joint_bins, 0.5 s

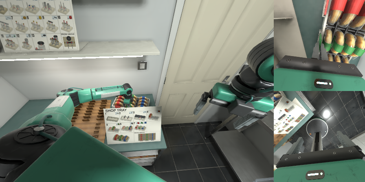R joints 108 41 -81 126 -67 98 -92, 403 -131 524, 0 0 -100, 0 -100 0, 110. L joints 50 51 -70 91 65 -78 -37, 581 342 118, 0 0 -100, 97 26 0, 4. Torso joints 873. Base. Head 26 43. Camera 131 37 810, 65 32 -68, 44 -90 0

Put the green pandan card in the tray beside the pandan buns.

128 128 128 128 128 128 128 255 126 124 127 120 126 132 125 0 128 128 128 128 128 128
